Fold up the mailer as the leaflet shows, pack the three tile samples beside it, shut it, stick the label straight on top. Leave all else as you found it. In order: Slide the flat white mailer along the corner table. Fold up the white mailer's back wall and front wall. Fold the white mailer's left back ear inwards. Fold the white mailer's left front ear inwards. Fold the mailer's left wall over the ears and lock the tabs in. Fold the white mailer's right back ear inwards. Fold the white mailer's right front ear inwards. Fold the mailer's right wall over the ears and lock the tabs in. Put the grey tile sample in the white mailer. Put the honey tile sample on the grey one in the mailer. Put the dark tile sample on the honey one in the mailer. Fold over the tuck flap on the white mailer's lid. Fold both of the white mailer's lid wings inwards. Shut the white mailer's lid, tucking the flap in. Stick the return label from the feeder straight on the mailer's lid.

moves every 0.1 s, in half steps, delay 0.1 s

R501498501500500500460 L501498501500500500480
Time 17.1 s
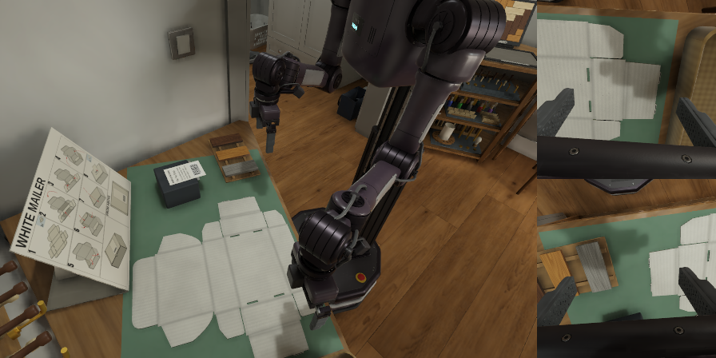C545 R506643433500600500526500403110e558622499 L529658319500600500526500403110e585622388

R485498508497496508460 L488494511493506504500
R461496519493490522460 L469488525482516510460
R446494527491484529500 L456482534475522514500
R446494527491480529500 L454480536474522516460
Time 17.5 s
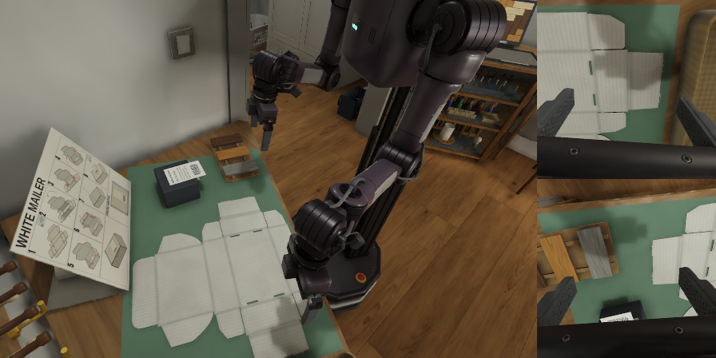C545 R500643435489599497531500405110e557622502 L524656322495600492518493402110e587622390

R454494520493476525500 L454482533474522516460
R461496514496472522500 L453484532474522516460
R467496511499470520460 L454484533475524514466
R470498511500468518460 L457484536475524514500
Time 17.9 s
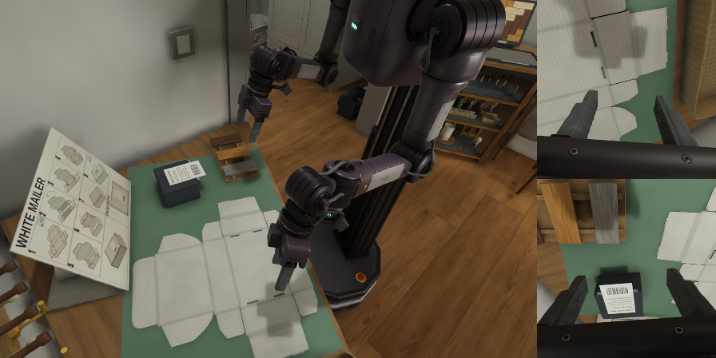C545 R490642439473596489548503413077e557622511 L514653329481595474503474403053e596622392

R474498510502468517460 L458484540477524516500
R475498511502468517460 L458484546477526516500
R474498510502468517460 L458484549477526516500
R475500509503468516500 L461486549477526516500
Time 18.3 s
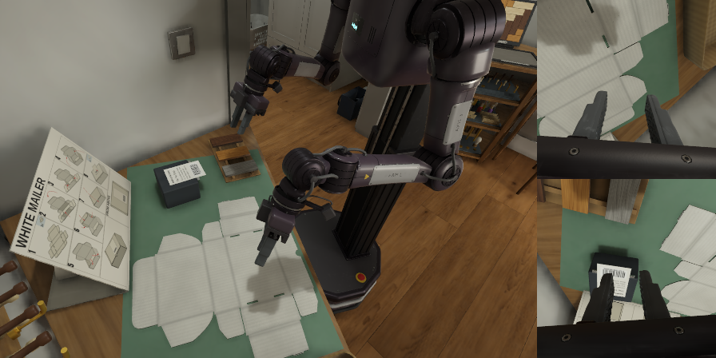C545 R484642441464592482567512427020e559622514 L504649338465586462489456411040e608620384

R477500507505468517500 L461486549478526517500
R477500507505468517500 L462488550479526516500
R477502507503468516500 L466490555479526516500
R478502506503468516500 L470492559479528516500e480454424
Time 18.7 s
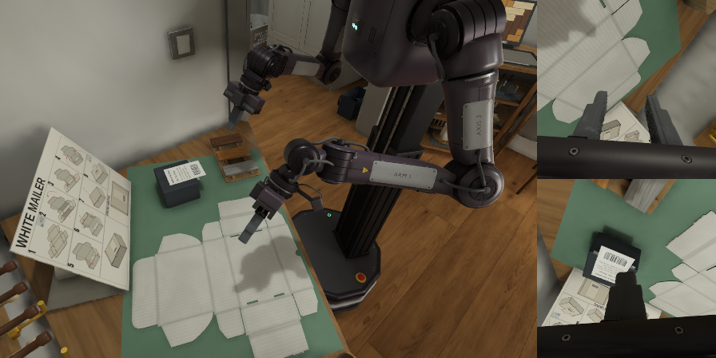C545 R478642442458588475581524446000e560622516 L495647349447574457479440423040e614611363

R478502506503468519500 L474496561479528516500
R478502506503468519500 L477496564481528515500
R480504505505468517500 L480496564481528515500
R479504503505470517500 L480498564481528517500
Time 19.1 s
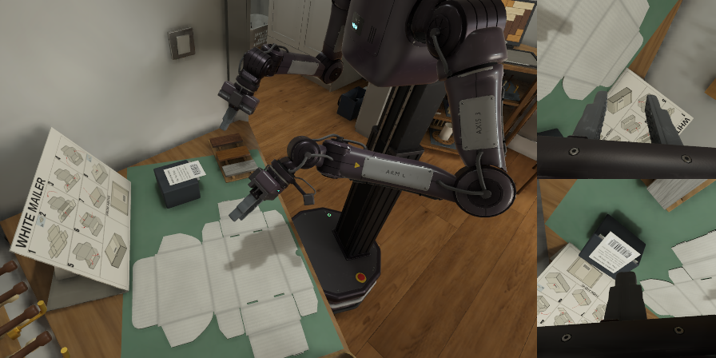C545 R473643442454583467588536468000e562622518 L489646362431560460472427438040e608602350

R480506502505470517500 L484500566482528516500
R480506502505468517500 L488502570482530516500
R482506500506468519500 L492504572483530518500
R483506502506470519500 L498508572485530516500
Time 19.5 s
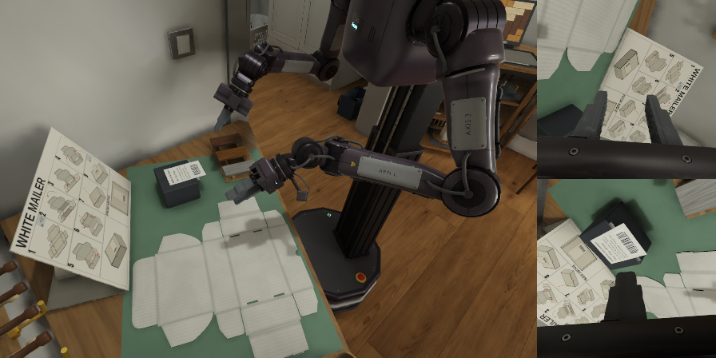C545 R468644442452578459587549491000e559621521 L486647376416545470470415456040e605604351

R482508500505470517500 L500510572485530516500
R483510499505468517500 L502510574485530516500
R485510498506468519500 L505512574486532515500
R485510498505470520500 L510514574486532515500
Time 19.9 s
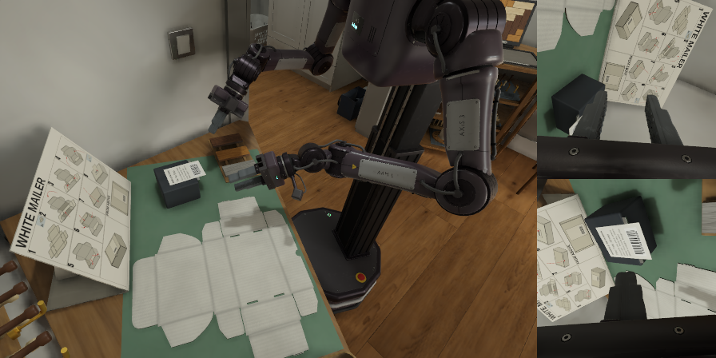C545 R464647442453573451579560514000e554619527 L486649392406532486473408473040e605606353

R483510496505470520500 L517518576489532515500
R486512496505470520500 L523518576491534517500
R486512496506470519500 L524520575491534517500
R486514496506470519500 L524520575491532517500
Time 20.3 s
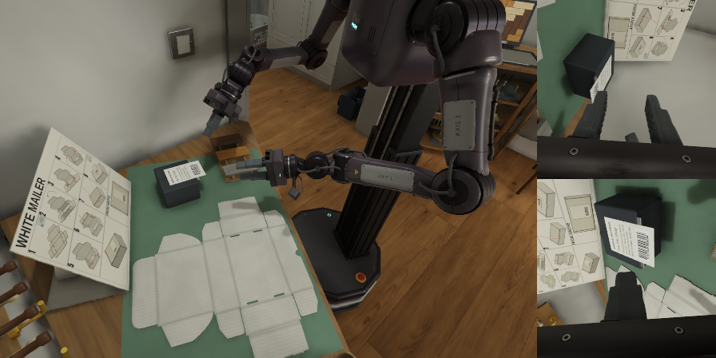C545 R461649441454569444565569531000e549616533 L489652406402522505478404485040e604607354

R483516496507470520500 L530522575492532515500
R483518499509472519500 L537522574495534515500
R483518499513472518500 L543524574496536514500
R486520499516474518500 L546526572496536514500
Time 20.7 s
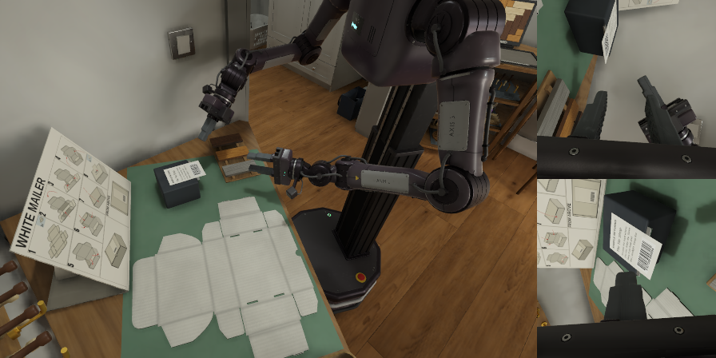C545 R457653440457566438546575548000e543614536 L495657423405511528488401495040e603609356

R486522502519474518500 L547526570498534515500
R484524503520476519500 L547524570499534514500
R483524502522476518500 L535518554498526510500
R484526503520476517500 L516508523
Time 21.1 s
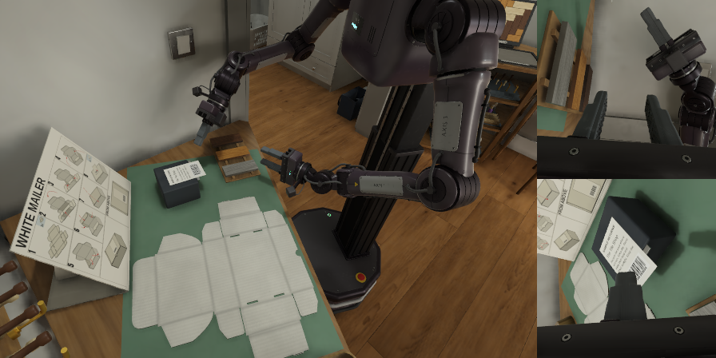C545 R452659441460569440521571567000e536611536 L506664440416501554499400499040e600611359

R489518502515484514500
R496506501
hold
R503498500500500500500
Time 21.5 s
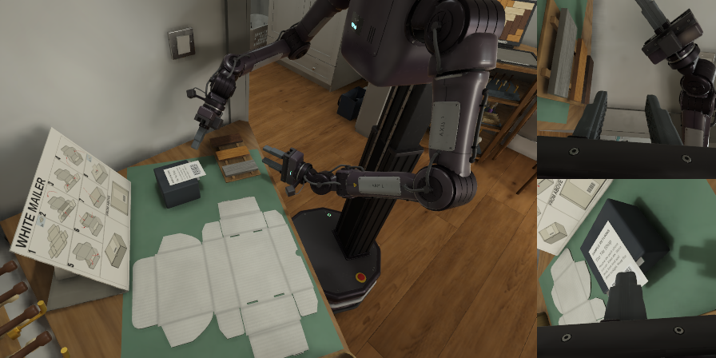C545 R450662441461572442509565575000e532609535 L507664442417500556500400500040e599611359

hold
B499503502
R501498501 B496512506
B491523511
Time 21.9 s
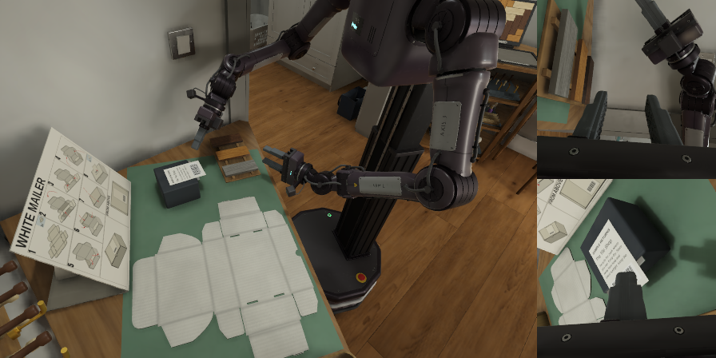C545 R450662440461572442509565575000e532609534 L507664442417500556500400500040e599611359

B486534516
B482543521
B479551524
B477556526
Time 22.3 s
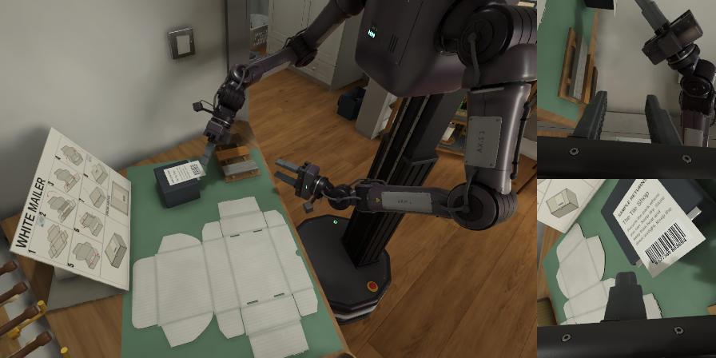C545 R460662422464572440506566575000e537609520 L516664426414500552500400500040e613611347

B476558528
B476559529
L501498502 B477557528
B478553526
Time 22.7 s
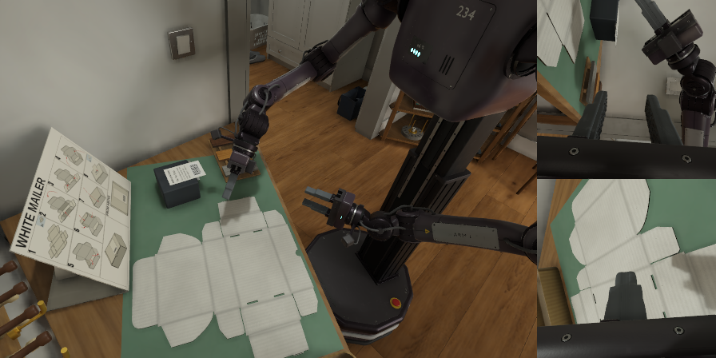C545 R481662389469572438499565576000e549609493 L537664397410500544500400500040e639611327

B481546523
B484539519
B489529514
B493518508
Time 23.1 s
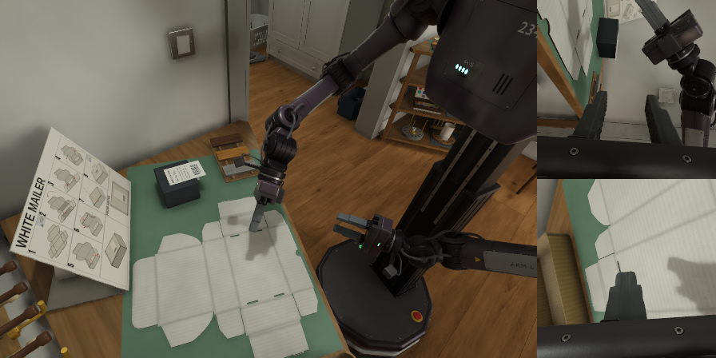C545 R502662360473572436493565576000e561609472 L557664373407500537500400500040e662611313

hold
hold
hold
hold
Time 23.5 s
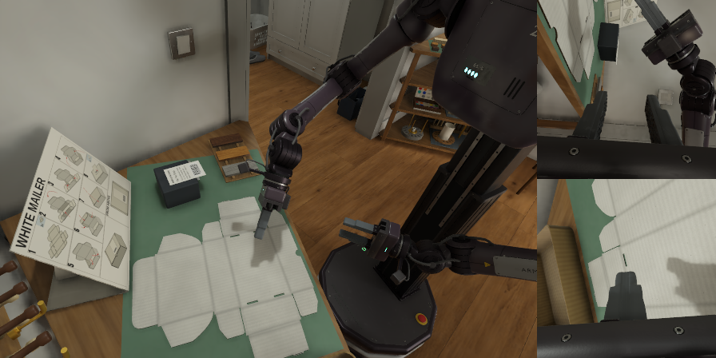C545 R504662358474572435493565575000e563609467 L559664371407500537500400500040e667611310

hold
hold
hold
hold
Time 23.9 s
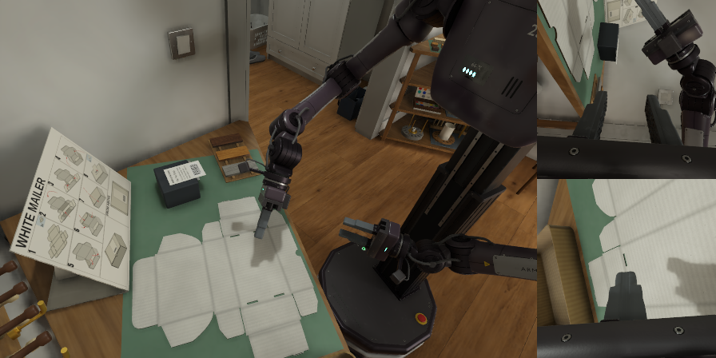C545 R504662357474572435493565575000e563609467 L559664371407500537500400500040e667611310

hold
hold
E498500
E482499
